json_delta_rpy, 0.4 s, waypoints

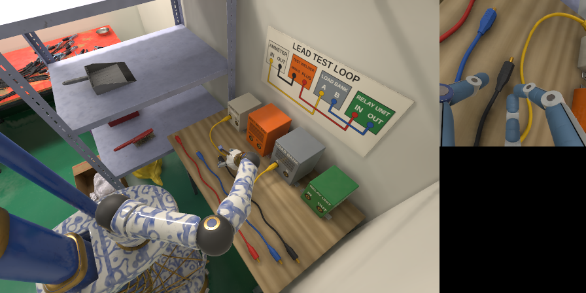R 543 99 869, 2 65 -76, 100 -3 0, 27, tips 0 -44 146, 8 5 147, -9 5 147. Base. Camera 246 -379 1708, 29 54 -79, 85 -52 -5

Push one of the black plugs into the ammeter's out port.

{"arm": {"position": {"x": -0.9, "y": 10.0, "z": -14.0}, "rotation": {"roll": 0.1, "pitch": -0.1, "yaw": 2.3}, "grip": 0.18, "thumb": {"thumb_x": 0.0, "thumb_y": 1.2, "thumb_z": 0.3}, "index": {"index_x": -0.1, "index_y": 0.1, "index_z": 0.2}, "middle": {"middle_x": -0.5, "middle_y": -0.2, "middle_z": -0.1}}, "base": {"forward": 0.0, "left": 0.2, "turn_left": 0.0}}
